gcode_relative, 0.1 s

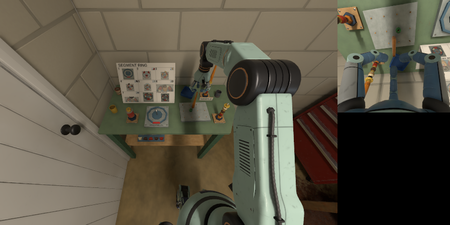R 607 131 201, 0 0 -100, 42 91 0, 28, tips 0 -22 132, 19 11 133, -19 11 133. Base. Camera 42 223 713, 57 10 -82, 18 -98 0

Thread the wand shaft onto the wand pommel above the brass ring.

G91 G1 X-0.1 Y0.1 Z-1.4 A0.0 B0.0 C0.5 S27.7
